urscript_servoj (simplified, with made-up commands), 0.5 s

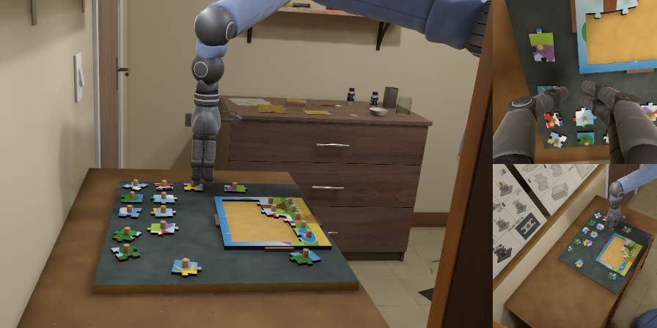R joints 106 41 -117 104 -71 8 67, 757 -257 81, -1 1 -100, 9 100 0, 23, tips 0 -23 176, 15 22 178, -15 21 178. Torso joints 725. Base. Camera 784 990 510, -10 -95 -30, -99 8 7
servoj([1.8481, 0.7108, -2.0489, 1.8181, -1.2363, 0.1363, 1.1668])
rq_move(217)
set_thumb([0.000, -0.023, 0.176])
set_index([0.015, 0.022, 0.178])
set_middle([-0.015, 0.021, 0.178])
set_torso([0.725])
set_base([0.000, 0.000, 0.0000])

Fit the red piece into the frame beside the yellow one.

servoj([1.8013, 0.6800, -2.0387, 1.5310, -1.2557, 0.1804, 1.3935])
set_thumb([0.000, -0.024, 0.176])
set_base([0.000, 0.000, -0.0003])
